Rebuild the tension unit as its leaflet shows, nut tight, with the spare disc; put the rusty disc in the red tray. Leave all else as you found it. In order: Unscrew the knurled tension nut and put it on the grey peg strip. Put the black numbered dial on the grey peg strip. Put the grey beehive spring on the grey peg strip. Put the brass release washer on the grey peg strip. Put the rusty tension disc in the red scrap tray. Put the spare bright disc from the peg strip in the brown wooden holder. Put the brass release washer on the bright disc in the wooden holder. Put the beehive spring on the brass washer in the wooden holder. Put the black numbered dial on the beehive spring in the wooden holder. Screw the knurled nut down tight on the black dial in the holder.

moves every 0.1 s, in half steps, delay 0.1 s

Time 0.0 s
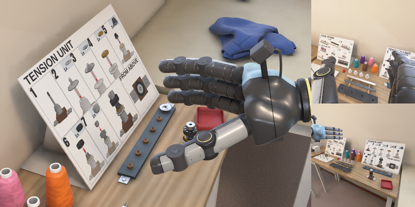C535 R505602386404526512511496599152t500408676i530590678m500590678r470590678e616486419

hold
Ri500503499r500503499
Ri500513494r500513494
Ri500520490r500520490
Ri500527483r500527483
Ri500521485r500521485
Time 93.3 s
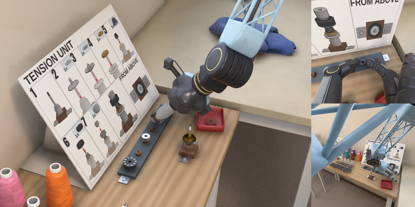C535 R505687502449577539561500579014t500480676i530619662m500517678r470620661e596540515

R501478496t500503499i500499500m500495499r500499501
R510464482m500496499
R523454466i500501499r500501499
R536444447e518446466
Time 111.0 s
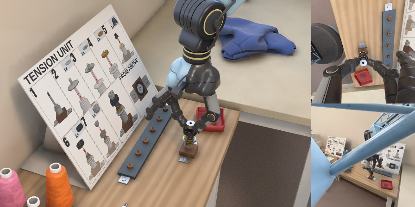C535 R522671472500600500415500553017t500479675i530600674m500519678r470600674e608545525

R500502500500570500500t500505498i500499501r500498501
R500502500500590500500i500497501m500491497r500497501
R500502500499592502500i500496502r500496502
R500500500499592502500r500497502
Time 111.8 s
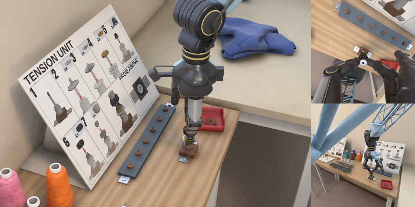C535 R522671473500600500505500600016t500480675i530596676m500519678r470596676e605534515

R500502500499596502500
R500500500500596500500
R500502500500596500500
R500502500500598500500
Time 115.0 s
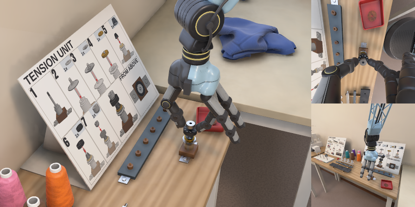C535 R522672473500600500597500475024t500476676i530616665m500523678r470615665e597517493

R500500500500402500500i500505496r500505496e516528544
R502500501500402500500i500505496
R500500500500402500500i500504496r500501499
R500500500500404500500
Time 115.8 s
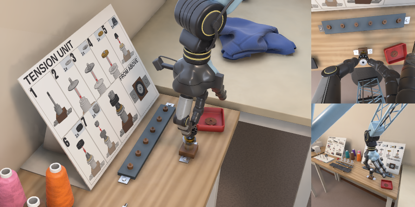C535 R522671473500600500541500591025t500475676i530621660m500523678r470625657e604530512

R500500500501408498500i500503497
R500500500500408500500
R502500501500410500500i500503497
R502500501500410500500t500503500i500505495m500497500
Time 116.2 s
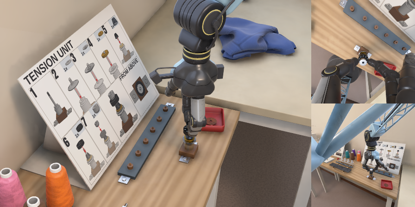C535 R522671473500600500476500597025t500475676i530619662m500523678r470625657e606538519

R500500500500408500500t500505500m500495500
R500502500501414498500
R501500503501446498500t500501500m500498500
R500500500500478500500t500502499i500503497m500495498r500496504
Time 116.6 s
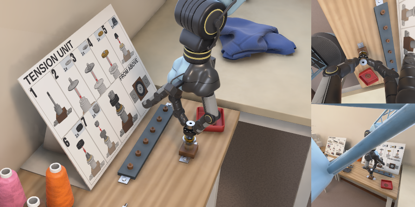C535 R522672473500600500423500563019t500478676i530619662m500520678r470625657e609545525

Rt500504498i500498501m500492497r500493506
Ri500495504r500493506
R501500498500508500500t500505498i500495504m500491497r500492506
R501500498500538500500i500497502r500492506
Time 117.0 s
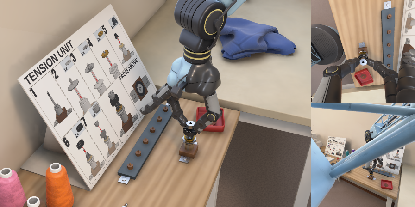C535 R522672473500600500417500555017t500479675i530613667m500519678r470619662e609546526

R501500498500570500500t500505499i500497502r500492506
R499498497500588500500r500492505
R499500497500592500500i500497502r500492505
R498498499499592502500i500497502r500493504
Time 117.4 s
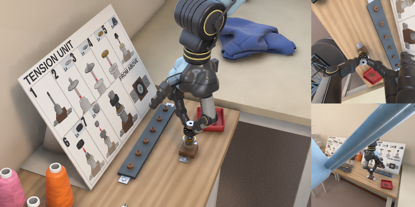C535 R522672473500600500439500579016t500479675i530609669m500519678r470611668e608541522

R498500499499592502500r500493504
R498500499499592502500
R498500499500594500500r500495502
R498500499500594500500
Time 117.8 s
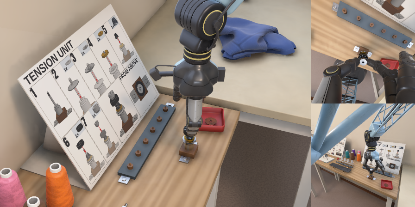C535 R522672473500600500509500600017t500479676i530606671m500519678r470601674e605534515

R498500499499596502500r500496501
R498500499499596502500r500496502
R498500499500596500500
R497500501500596500500
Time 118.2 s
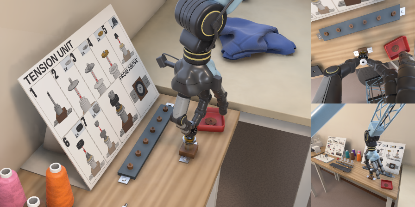C535 R522672472500600500569500572016t500479676i530606671m500519678r470596675e603526507

R497500501500598500500
R499500502499600502500
R499500502500600500500
R499500502500600500500
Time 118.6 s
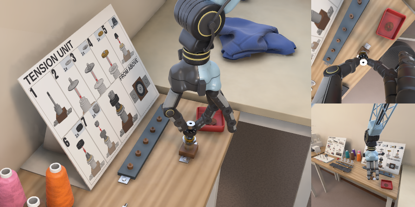C535 R522672473500600500599500510016t500480676i530606671m500519678r470594677e599520498

R499500502500602500500
R501500503500604500500
R501500503500604500500
R501500503500604500500
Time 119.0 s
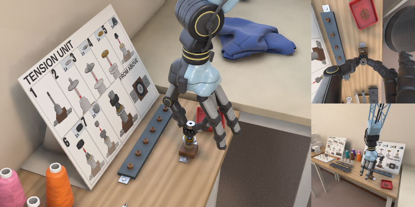C535 R522672473500600500581500441016t500479676i530606671m500519678r470594677e596514488

R502500501500606500500
R502500501500608500500
R502500501500608500500
R502500501500608500500
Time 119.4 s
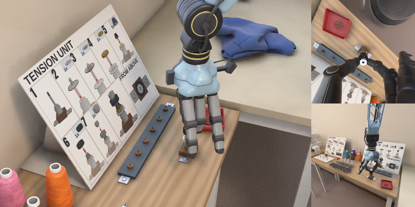C535 R522672473500600500519500402016t500479676i530606671m500519678r470594677e592510478

R504500499500610500500
R503500499500612500500
R503500499500564500500t500502499m500496499
R502500501500478500500t500501500m500499500
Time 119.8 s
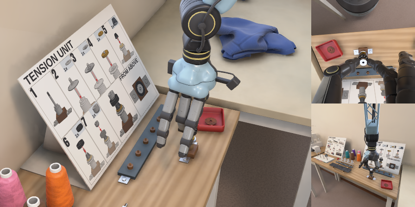C535 R522672473500600500443500418017t500479676i530606671m500519678r470594677e589507468

R502500501501412498500t500499500m500501500e509508535
R500500500501388498500
R499500497500388500500m500500499
R500500500500390500500t500498500m500501500
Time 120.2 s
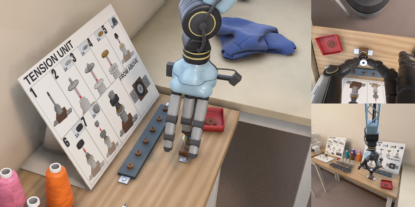C535 R522672473500600500480500402019t500478676i530606671m500521678r470594677e590508472

R500500500500390500500t500497500m500502500
R498500499500390500500t500498500
R500500500500392500500t500498500i500508495r500513493
R500500500500394500500i500510493m500501500r500517491
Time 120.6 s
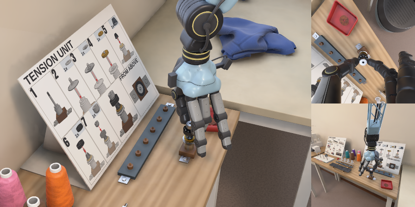C535 R522672473500600500555500417023t500476676i530606671m500522678r470594677e594512483

R499500497500396500500i500510493r500517490
R500502500500398500500i500508493r500516489
R500502500500400500500i500506495r500514490
R500500500500400500500i500509492r500510492
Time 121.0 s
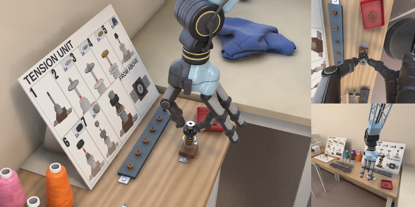C535 R522672473500600500597500477025t500475676i530616664m500523678r470614666e598517494

R501500498500400500500
R501500498500402500500i500505496r500502498
R502500501500404500500i500505496r500504497
R500500500500404500500i500503497
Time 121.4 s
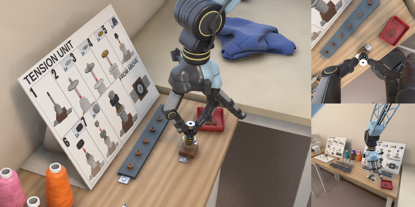C535 R522672473500600500589500546025t500475676i530622659m500523678r470622660e601524504

R500500500500404500500r500502498
R501500498500406500500
R502500501500406500500i500503497
R502500501500408500500
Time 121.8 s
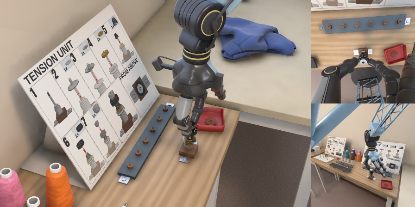C535 R522672473500600500547500588025t500475676i530622659m500523678r470625657e604531513

R499502502500408500500
R500502500501408498500
R500500500501408498500t500501500i500503497
R500500500500410500500t500504500m500497500
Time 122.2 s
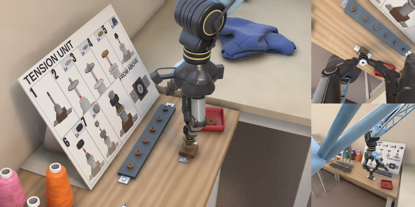C535 R522672473500600500474500597025t500475676i530622659m500523678r470625657e607539520

R500500500500412500500t500505500m500495500
R502500501500418500500t500505500i500503497
R500500500500448500500t500502499i500503497m500498499
R500500500500480500500t500504499i500501499m500495498r500496503
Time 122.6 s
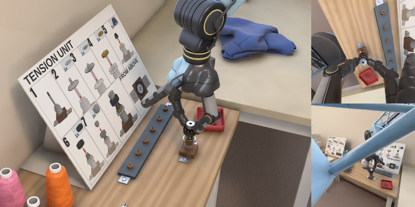C535 R522672473500600500423500563019t500478676i530621660m500520678r470625657e609546526

Rt500505498i500496503m500492497r500493506
R500500500500500500500t500504498i500493505m500494498r500493506
Rt500503499m500496499r500492506
Ri500501499r500492506
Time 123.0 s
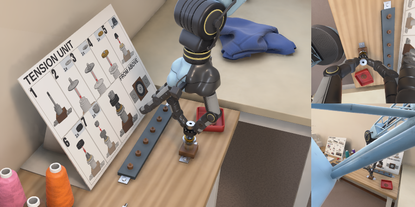C535 R522672473500600500417500556017t500479676i530616664m500519678r470620661e609547526

R500500500500506500500r500493505
R500500500500536500500i500507495r500495503
R501500498500568500500
R501498498500586500500
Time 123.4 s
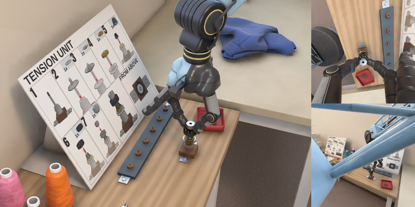C535 R522672473500600500423500563017t500479676i530611668m500519678r470610668e609546526

R499498497500590500500
R500500500500592500500t500504499i500500499m500494498r500499501
R500500500500592500500i500498501m500493498r500497502
R500500500499592502500t500505498i500497502m500492497r500494504
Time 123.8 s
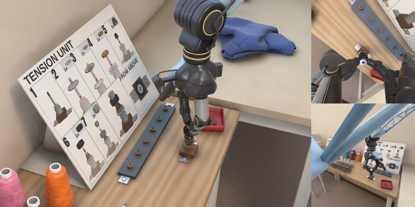C535 R522672473500600500467500594017t500479676i530616665m500520678r470609668e606538520

R500500500499592502500i500499501m500492497r500492504
R498500499500594500500i500501500r500492504
R498498499500594500500i500501500r500493503
R498498499500596500500i500499500r500495503
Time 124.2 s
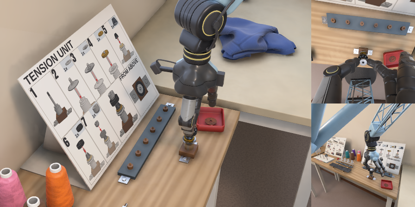C535 R522672473500600500540500592016t500479676i530609670m500519677r470601673e604531513

R500500500499596502500
R498500499500596500500
R500498500500598500500
R500500500500600500500
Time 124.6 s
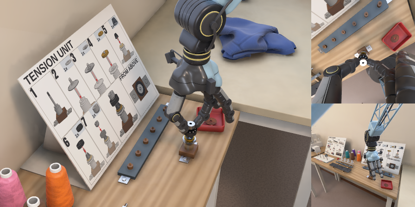C535 R522672473500600500589500546016t500479675i530603673m500519677r470596676e601524504

R500500500499600502500
R499500502500600500500r500499500
R499498502500600500500
R500500500500602500500
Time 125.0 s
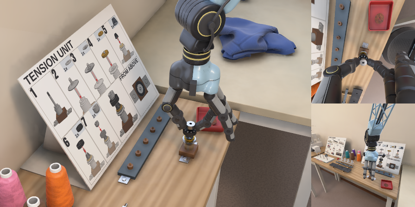C535 R522672473500600500599500485017t500479675i530602674m500519677r470596676e598517495

R500500500500604500500
R500500500500604500500
R500500500500606500500
R502500501500608500500
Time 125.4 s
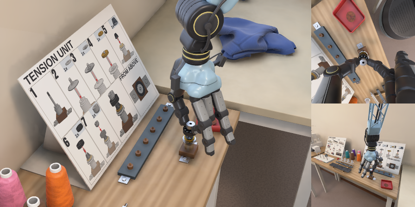C535 R522672473500600500556500417017t500479675i530602674m500519677r470595676e594512484

R502500501500608500500
R502500501500608500500
R502500501500610500500
R502500501500612500500
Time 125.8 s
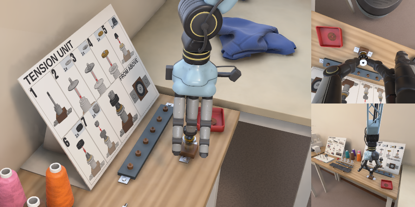C535 R522672473500600500492500400017t500479675i530602674m500519677r470595676e591509474

R502498501500572500500t500503499i500503498m500496499
R500500500500488500500t500501500i500501500m500499500
R500500500501418498500t500499500m500501500
R500500500501390498500t500499500
